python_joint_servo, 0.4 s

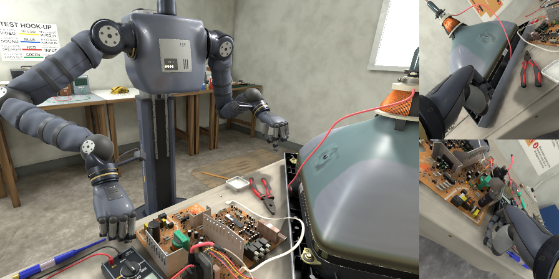R joints 11 59 -40 108 19 -47 42, 487 -327 700, 8 -11 -99, 99 15 7, 0, tips 17 37 106, 19 53 108, 7 44 66, -10 41 58, -21 40 53. L joints -17 18 -5 135 3 -62 15, 435 225 802, 32 1 -95, -95 5 -32, 0, tips 21 -44 80, 18 -47 124, 6 -44 75, -10 -40 66, -22 -39 60. Torso joints 644. Base. Camera 955 -409 1108, -78 53 -34, 55 83 2
right.servo_j([0.185, 1.025, -0.693, 1.882, 0.333, -0.815, 0.730])
right.gripper.move(0.000)
right.move_thumb(0.017, 0.037, 0.106)
right.move_index(0.019, 0.053, 0.108)
right.move_middle(0.007, 0.044, 0.066)
right.move_ring(-0.010, 0.041, 0.058)
right.move_little(-0.021, 0.040, 0.053)
left.servo_j([-0.293, 0.320, -0.083, 2.363, 0.045, -1.075, 0.266])
left.gripper.move(0.000)
left.move_thumb(0.021, -0.044, 0.080)
left.move_index(0.018, -0.047, 0.124)
left.move_middle(0.006, -0.044, 0.075)
left.move_ring(-0.010, -0.040, 0.066)
left.move_little(-0.022, -0.039, 0.060)
torso.move(0.644)
base.move(0.000, 0.000, 0.000)

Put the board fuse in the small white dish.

right.servo_j([0.203, 1.063, -0.677, 1.936, 0.379, -0.855, 0.725])
right.move_thumb(0.018, 0.041, 0.104)
right.move_index(0.020, 0.048, 0.106)
right.move_middle(0.007, 0.044, 0.063)
right.move_ring(-0.010, 0.042, 0.056)
right.move_little(-0.021, 0.041, 0.051)
left.move_index(0.017, -0.047, 0.124)
left.move_middle(0.006, -0.043, 0.074)
left.move_little(-0.022, -0.038, 0.060)
